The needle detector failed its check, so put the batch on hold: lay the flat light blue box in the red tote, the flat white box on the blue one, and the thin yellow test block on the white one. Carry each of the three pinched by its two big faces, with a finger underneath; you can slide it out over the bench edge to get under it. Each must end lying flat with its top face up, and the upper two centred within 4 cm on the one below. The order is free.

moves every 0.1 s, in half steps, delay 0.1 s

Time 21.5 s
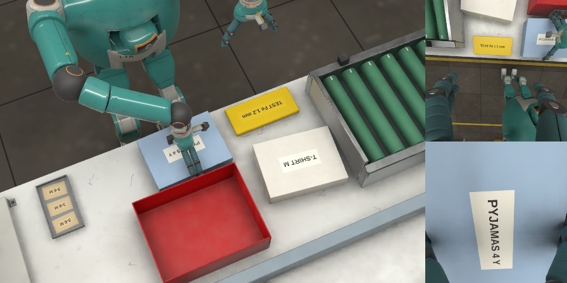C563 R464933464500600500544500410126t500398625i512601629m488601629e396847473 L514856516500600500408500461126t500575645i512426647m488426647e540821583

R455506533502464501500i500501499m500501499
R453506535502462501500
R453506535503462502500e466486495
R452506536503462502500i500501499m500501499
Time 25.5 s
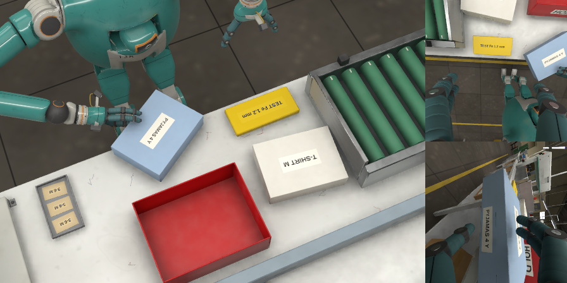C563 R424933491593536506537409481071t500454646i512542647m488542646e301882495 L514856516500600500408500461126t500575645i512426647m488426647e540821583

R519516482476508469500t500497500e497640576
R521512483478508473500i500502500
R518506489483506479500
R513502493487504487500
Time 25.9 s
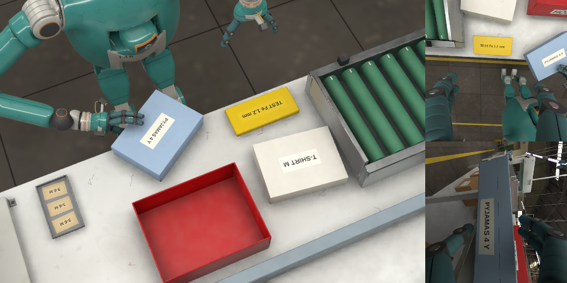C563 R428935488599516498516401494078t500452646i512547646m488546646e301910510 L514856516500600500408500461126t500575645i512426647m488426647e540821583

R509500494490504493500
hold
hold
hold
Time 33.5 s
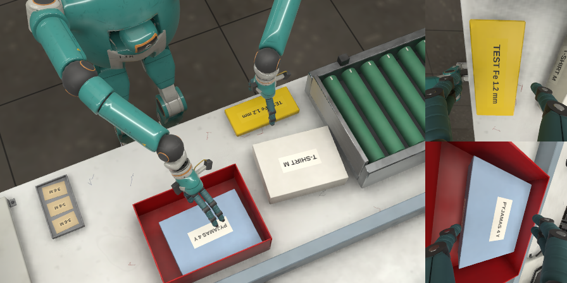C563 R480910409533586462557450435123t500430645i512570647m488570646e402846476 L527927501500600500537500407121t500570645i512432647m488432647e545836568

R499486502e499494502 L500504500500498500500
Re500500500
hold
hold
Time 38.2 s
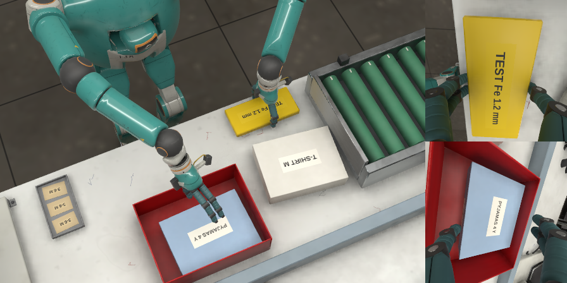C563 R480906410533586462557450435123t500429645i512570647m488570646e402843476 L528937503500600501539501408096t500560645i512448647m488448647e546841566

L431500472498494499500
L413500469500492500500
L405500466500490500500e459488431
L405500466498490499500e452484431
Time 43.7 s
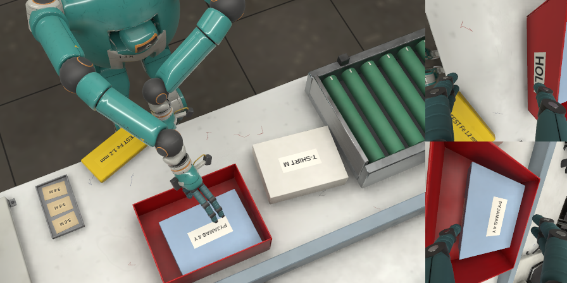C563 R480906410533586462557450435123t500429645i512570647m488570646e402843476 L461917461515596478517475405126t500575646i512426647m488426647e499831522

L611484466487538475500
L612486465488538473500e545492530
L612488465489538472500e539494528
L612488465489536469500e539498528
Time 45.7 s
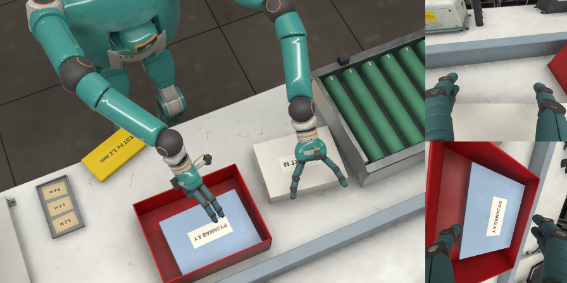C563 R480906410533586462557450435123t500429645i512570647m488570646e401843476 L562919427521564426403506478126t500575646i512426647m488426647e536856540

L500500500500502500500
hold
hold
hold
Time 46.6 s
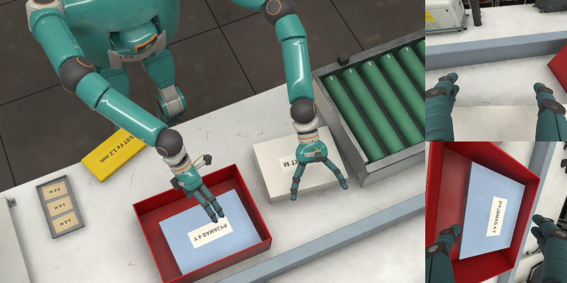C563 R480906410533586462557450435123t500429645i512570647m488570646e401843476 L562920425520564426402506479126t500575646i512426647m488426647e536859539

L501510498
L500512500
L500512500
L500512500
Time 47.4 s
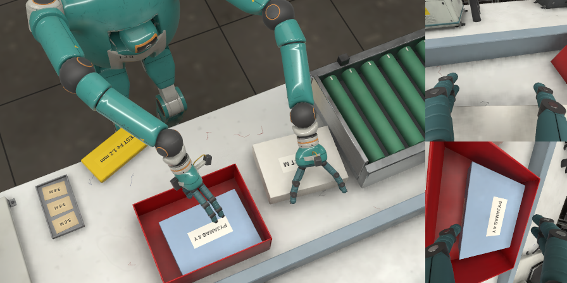C563 R480906410533586462557450435123t500429645i512570647m488570646e401843476 L563925425520564426402506479126t500575646i512426647m488426647e536862538

L498512499
L500512500
L502510501
L502512501
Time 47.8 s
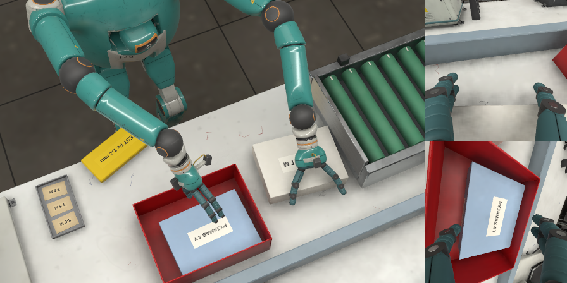C563 R480906410533586462557450435123t500429645i512570647m488570646e401843476 L562928425520564426402506479126t500575646i512426647m488426647e535864537

L500512500
L500512500
L500500500
hold
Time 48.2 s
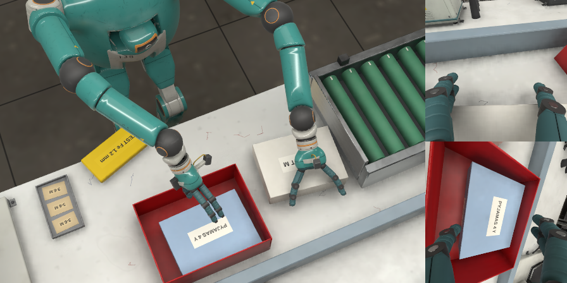C563 R479906410533586462557450435123t500429645i512570647m488570646e401843476 L562929425520564426402506479126t500575646i512426647m488426647e535865537

hold
hold
Lt500499500
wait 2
L502504501
L502508504498500499500
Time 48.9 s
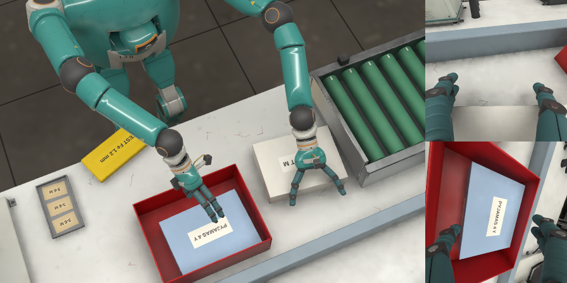C563 R480906410533586462557450435123t500429645i512570647m488570646e401843476 L562929425520565426402506479126t500574646i512426647m488426647e535865537

L498508519498494499500
L496508535500488500500
L490510546503486502500t500501500e510460520
L487510550503484502500
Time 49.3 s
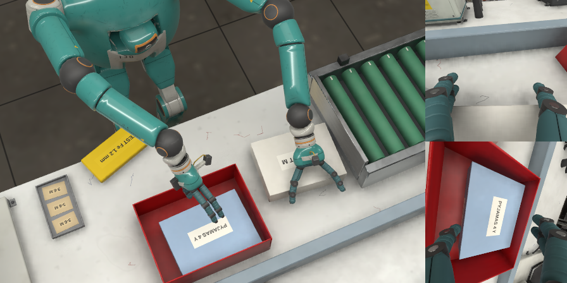C563 R480906410533586462557450435123t500429645i512570647m488570646e401843476 L562929428523564426403506475126t500575646i512426647m488426647e535858537

L487510550500484500500
L484510551500482500500
L476510562500478500500m500501500
L466510575500476500500t500499500
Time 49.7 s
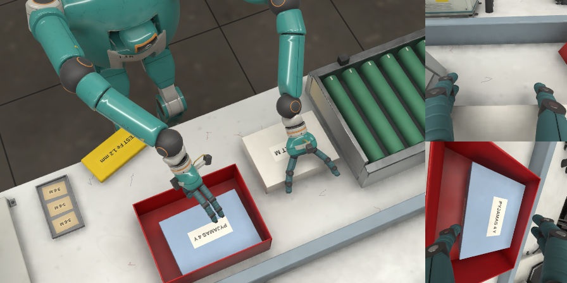C563 R480907410533587462557450435123t500429645i512570647m488570646e401843476 L559929439532564430407506463126t500576645i512426647m488426647e540855545

L461508581500474500500e521492539
L459508580500474500500e514490528
L458510578500474500500e508494519
L457510580500474500500
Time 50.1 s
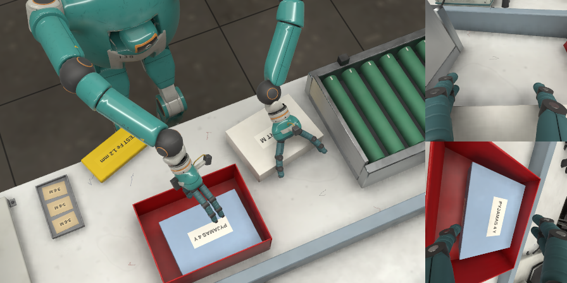C563 R480907410533587462557450435123t500429645i512570647m488570646e401843476 L552929455544564437415506447126t500575645i512426647m488427647e545853554

L455508579500474500500
L455510579500474500500m500499500
L453510578500476500500e498498496
L453508578502476501500
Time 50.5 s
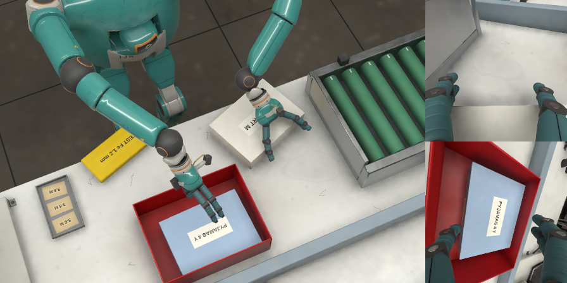C563 R480906410533587462557450435123t500429645i512570647m488570646e401843476 L543929471555564446427506432126t500575645i512426647m488426647e546852557

L457508573503478500500
L463508562501480498500
L472508547500484500500t500501500m500501500
L480506533500490500500
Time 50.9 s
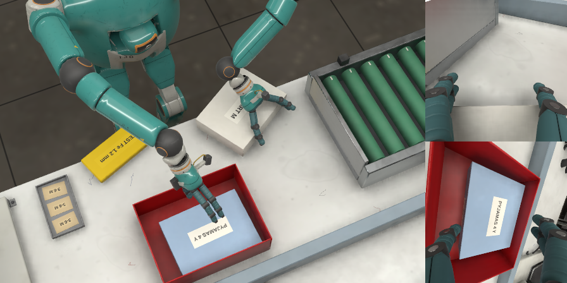C563 R480906410533586462557450435123t500429645i512570647m488570646e401843476 L534929486563564456439506421126t500575645i512426647m488426647e545852555

L488496519
L496484509
L499466502t500499500
L500458500e496474509
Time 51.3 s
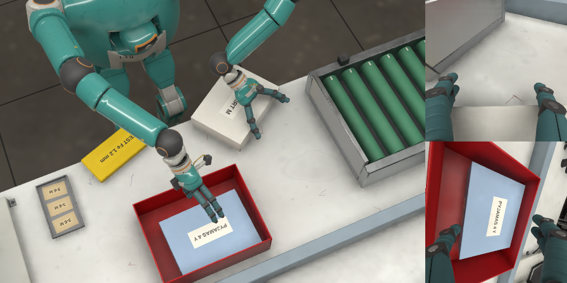C563 R480906410533587462557450435123t500429645i512570647m488570646e401843476 L532928491564564459442506419126t500576645i512426647m488427647e545852555

L499472502
hold
L501498498
hold
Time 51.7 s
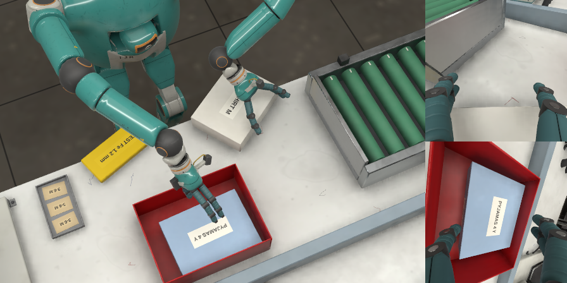C563 R480906410533586462557450435123t500429645i512570647m488570646e401843476 L532921491565564458442506419126t500575645i512426647m488427647e545848557

hold
hold
R495494519495486504500t500509500i500491500m500491500 L515476507503506500500
R492488544491470506500t500513500i500488500m500487500 L535450514506514499500
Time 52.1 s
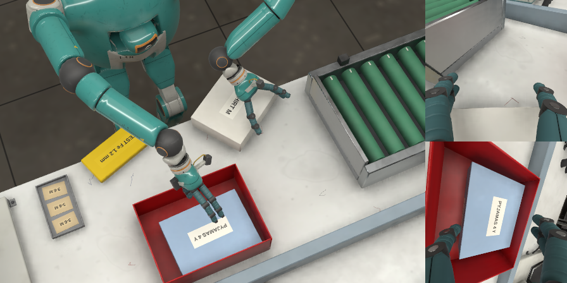C563 R480906410533586462558450436123t500430645i512570647m488569646e401843476 L532921491564564458441506419126t500575645i512426647m488427647e545848557

R487482570488460506500t500512500i500488500m500487500 L552436524505514496500
R481490594488454503500t500508500i500489500m500488500 L564434528508510493500
R479500607490456500500i500488500m500489500 L574434529506506492500
R478512614495462496500t500504500i500495500m500494500e450442520 L579438532505502494500e509488597
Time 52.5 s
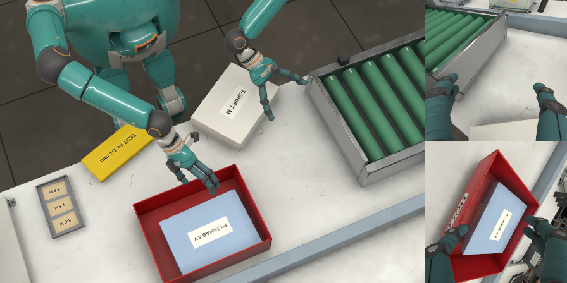C563 R477903427542584465576447462093t500444646i512555647m488553646e390831476 L545907496563564456435513425126t500575645i512426647m488427647e549843575

R479520617502470494500t500505500i500495500m500495500e465448523 L580444533501498498500
R477526616504476491500t500505500i500500499m500499500e457474507 L579450532496494502500
R474536613507480490500t500501500i500494500m500494500e452500491 L570460531495490504500
R476538610510482487500t500501500i500498500m500499500e460506490 L559468525494490505500
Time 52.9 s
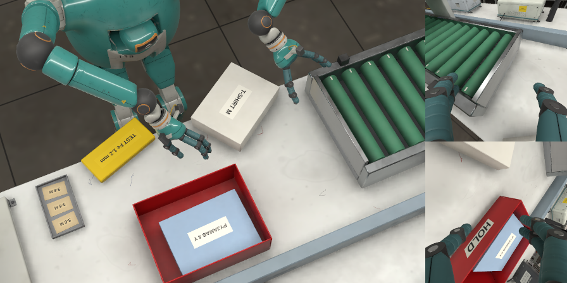C563 R472908452553581475579442479083t500449646i512549646m488548646e380821480 L562895504565563457437513423126t500575645i512426647m488427647e550842595

R481538604511484486500t500501500i500498500m500498500e460528477 L547474518492490507500
R482540602512486484500t500510500i500493500m500494500e452562458 L535482517494490505500
R486542600512486481500t500503500i500501500m500501500 L520490507496494502500
R491546601511484476500 L507496500
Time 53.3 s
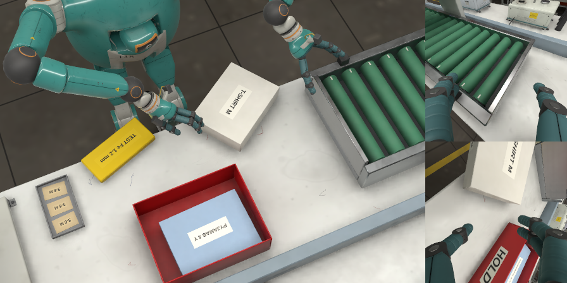C563 R468915476565575488573434483073t500453646i512544646m488543646e370828474 L571889508565564459442506419126t500575645i512426647m488427647e550844604

R498550604511484468500t500498500
R510548603511484463500 L500500500
R522546593506486459500
R534544581501488456500e494690501
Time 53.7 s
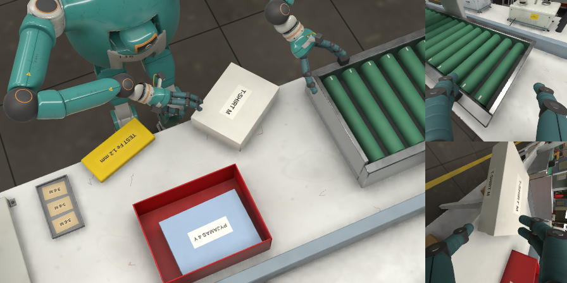C563 R470926499581558501558420485078t500452646i512547647m488546646e362859464 L572889508565564459442506418126t500575645i512426647m488427647e550844605

R546540568498492453500e502692524
R559534548491498453500e508686546
R563526530486504456500e514664561
R556518515485508466500e517624561
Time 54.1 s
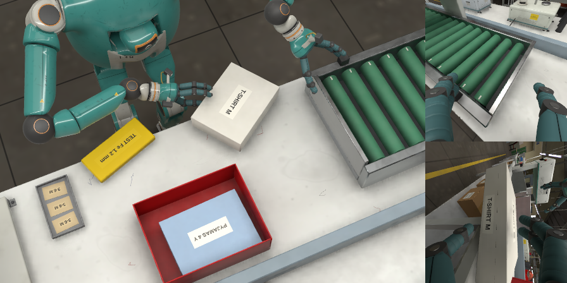C563 R481933511596528503528404491078t500452646i512547647m488546646e362899469 L572889508565564459442506418126t500575645i512426647m488427647e550844605

R546512502487508475500e518584549
R535506497488506483500e516552535
R521504499492506491500e510532523
R508502499e504514511
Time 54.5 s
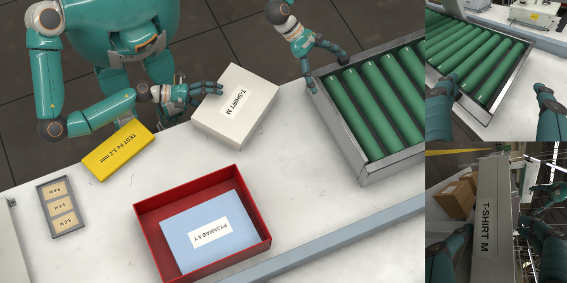C563 R490934512599512496512401499078t500452646i512547647m488546646e366919479 L572889508565564459442506418126t500575645i512426647m488427647e550844605

Re500504503
hold
hold
R502496501501498498500t500507500i500493500m500493500
R503494500t500513500i500488500m500488500
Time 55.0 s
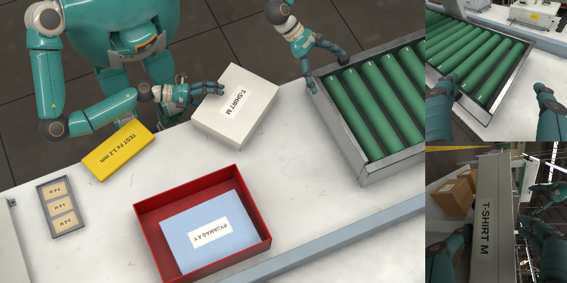C563 R491935512599511495511401500077t500452646i512547647m488546646e367921481 L572890508565564459442506418126t500575645i512426647m488427647e550844605

Ri500488500m500488500
R500498500t500511500i500488500m500488500
Rt500501499i500500499m500500501
Rt500506498i500498499m500498499
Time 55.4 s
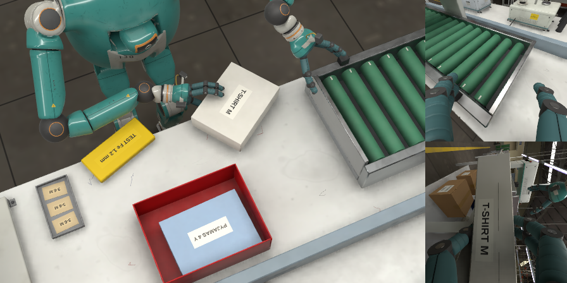C563 R491934512599510495510401499053t500463646i512534647m488533647e367921480 L572890508565564459442506418126t500575645i512426647m488427647e550844605

Rt500513497i500493499m500493499
R500496500t500518496i500489498m500488497
R497482498507496500500
R492464491510494503500t500520495i500484497m500484496
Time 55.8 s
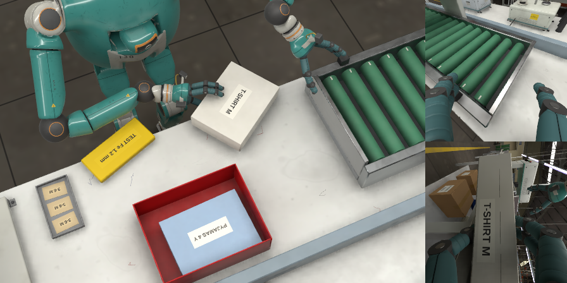C563 R491933512599510496510401498050t500466645i512533646m488533646e367921480 L572890508565564459442506418126t500575645i512426647m488427647e550844605

R482438474502494501500e488432456
R476418456488498499500m500484497e479412451
R476416436480504497500i500486497m500485497
R479424419477510497500
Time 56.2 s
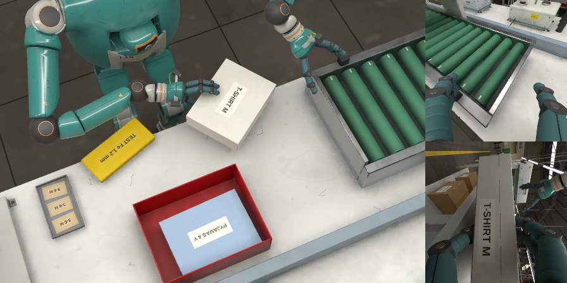C563 R487919504599511498511401501049t500466645i512532646m488532646e364908472 L572889508565564459442506418126t500575645i512426647m488427647e550844605

R482440405483516499500
R486446399487520500500e472438484
R490458394496522502500e480442487
R491464390502524504500e482448491
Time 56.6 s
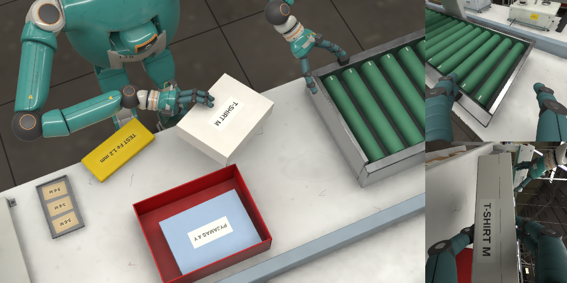C563 R483906483598511485513401511049t500466645i512532646m488532646e357892467 L572890508565564459442506418126t500575645i512426647m488427647e550844605

R490472387509526504500e488452493
R492474388512526504500
R492478388515528507500
R492476388518528506500
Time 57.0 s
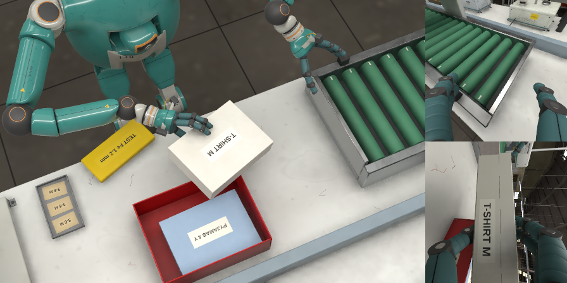C563 R481900458593517467518402500049t500466645i512532646m488532646e354880465 L572890508565564459442506418126t500575645i512426647m488427647e550844605

R489476389521528506500e510446497
R489476389522530504500e514444498
R487476392520530503500e516450499
R486480396518528503500
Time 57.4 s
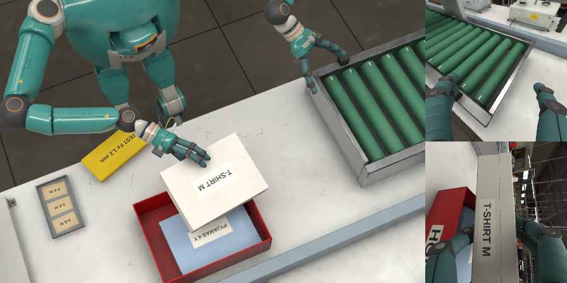C563 R478895433583527451520404480049t500466645i512532646m488532646e356868464 L572889508565564459442506418126t500575645i512426647m488427647e550844605

R488480410515524504500
R492488428513520503500
R499520452513512503500
R505550471512504504500
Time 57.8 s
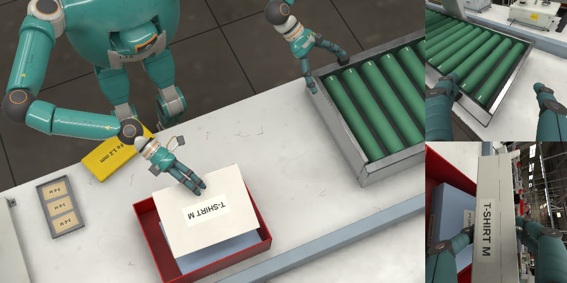C563 R476893414574536442517408465049t500466645i512532646m488532646e360861464 L572889508565564459442506418126t500575645i512426647m488427647e550844605

R505548484508500503500
R502534494
R500524497500500500500e503510500
R500520500
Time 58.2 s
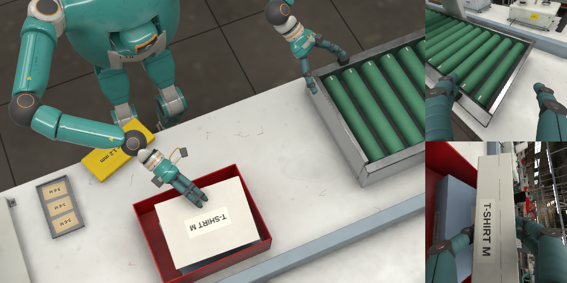C563 R477903411573540444519410460049t500466645i512532646m488532646e364864464 L572890508565564459442506418126t500575645i512426647m488427647e550844605

R501510498
R500506500
hold
hold
R504510498501498516500t500515497i500489498m500489498
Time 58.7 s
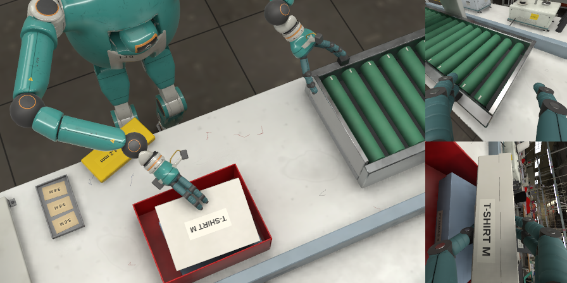C563 R477905411573540444519410460049t500466645i512532646m488532646e364865464 L572890508565564459442506418126t500575645i512426647m488427647e550844605

R509520494499496532500t500505499i500496499m500496499
R512524494499494537500t500499500i500501500m500501500
R512526494502494537500t500499499i500502500m500503500
R508508493505500529500t500499500i500502501m500503501
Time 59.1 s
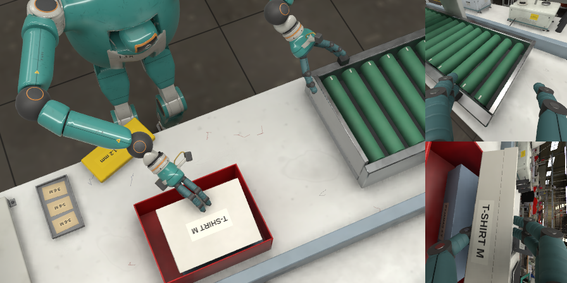C563 R478908410566552446535415461053t500463645i512534646m488533646e372857465 L572889508565564459442506418126t500575645i512426647m488427647e550844605

R505498496511506521500t500499500i500501501m500503501
R502498497514510518500t500490500i500509501m500512500
R502504497513510515500t500480499i500519500m500522499
R502506497513510513500t500470498i500528499m500531498
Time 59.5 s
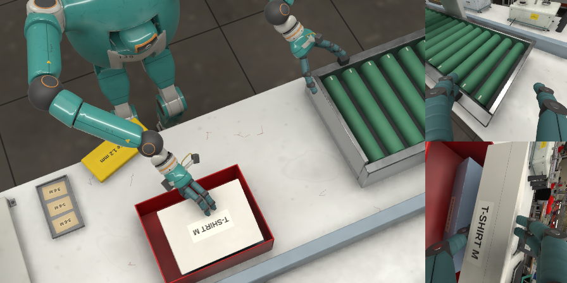C563 R479909409555565448547424455066t500458645i512542646m488540647e381849467 L572890508565564459442506418126t500575645i512426647m488427647e550844605

R501500498512510511500t500472497m500522499
R501500498510508510500t500479497i500511500m500510500
R502502497510508510500t500489497i500502500
R502506497508506509500t500496499
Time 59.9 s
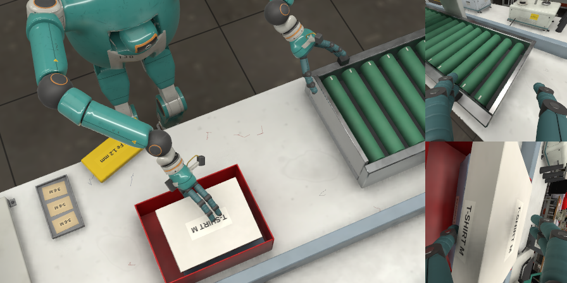C563 R479911409546574450550433446126t500425643i512568646m488568646e387849469 L572889508565564459442506418126t500575645i512426647m488427647e550844605

R504504501507502508500t500504501i500499500
R503504502508500506500t500510503i500499500
R504500501506500505500t500510503
R502488501
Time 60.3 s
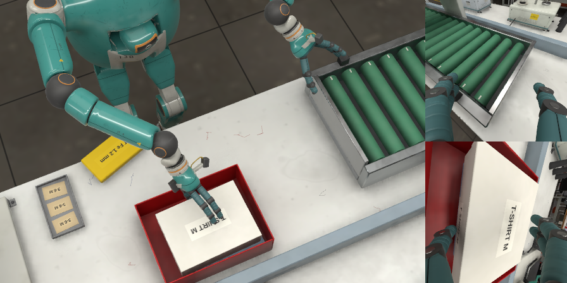C563 R480912409540579454553439440125t500425643i512567646m488567646e391851470 L572890508565564459442506418126t500575645i512426647m488427647e550844605

R502472501502500501500t500505502e504484505
R500452503e500472507
R498440506e497466508
R494438511
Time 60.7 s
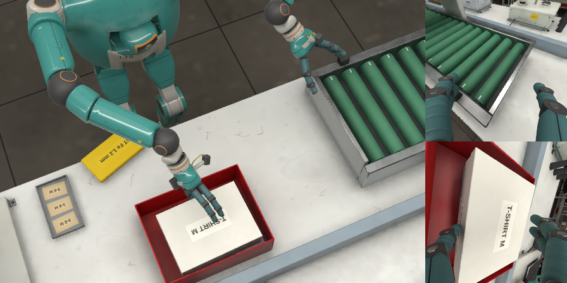C563 R480906409539581456553441439118t500432645i512566646m488567647e393849471 L572890508565564459442506418126t500575645i512426647m488427647e550844605

R495444514
R496468509
R499488504
hold
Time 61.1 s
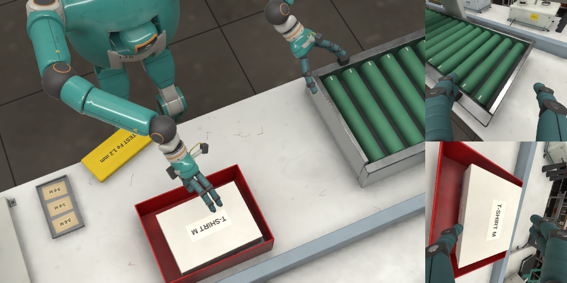C563 R479895412539581456553441439117t500433646i512566646m488567647e391842472 L572889508565564459442506418126t500575645i512426647m488427647e550844605

hold
R473508519498494493500t500503500i500495500m500496500
R446516542495490486500t500511500i500488500m500488500
R425520559496486482500i500488500m500488500
